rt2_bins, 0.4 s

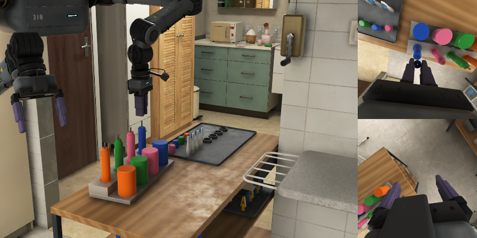R 507 -302 294, 44 -10 -89, -15 -99 3, 94. L 347 160 204, 0 0 -100, 39 -92 0, 19. Camera 1459 -793 619, -67 69 -29, 72 70 1

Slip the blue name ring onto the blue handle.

0 128 128 128 128 128 128 0 128 128 124 128 128 128 212
